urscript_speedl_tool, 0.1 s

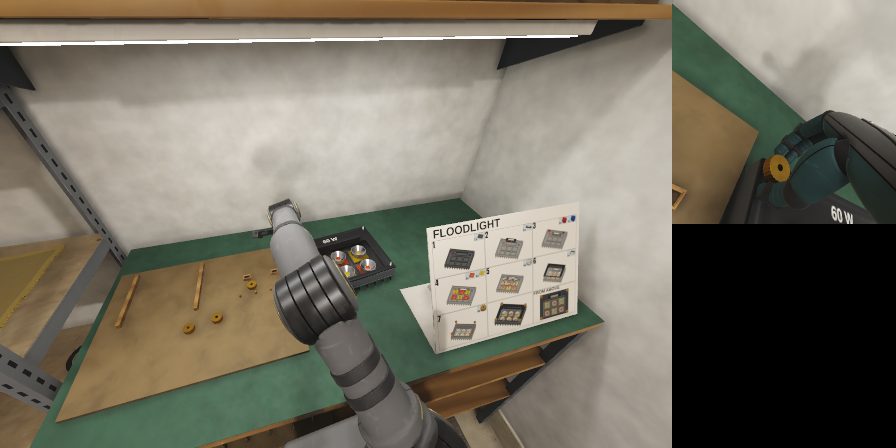R -138 545 590, 0 100 -1, -6 1 100, 33, tips 13 16 105, 17 62 106, 3 62 105. Base. Camera 619, 0 62 79, 100 0 0

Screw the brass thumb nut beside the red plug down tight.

speedl(in_tool([0.003, -0.005, 0.002, -0.05, -0.05, -0.06]), a=5)
rq_move(151)
set_thumb([0.000, 0.000, 0.000])
set_index([0.000, 0.000, 0.000])
set_middle([0.000, 0.000, 0.000])
set_base([0.000, 0.000, 0.00])
